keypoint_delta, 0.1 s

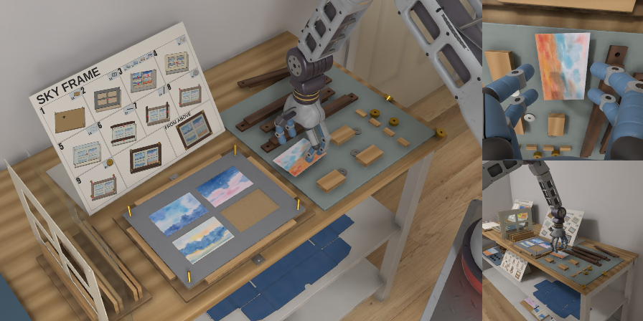R 147 1052 1081, 0 100 0, -70 0 71, 67, tips 18 -42 147, 18 42 146, -18 42 146, -18 -42 146. Base. Camera 1919, 0 72 70, 100 0 0

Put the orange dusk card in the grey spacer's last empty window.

R500518501502501498496501504t500500500i500500500m500500500r500500500 B500500500
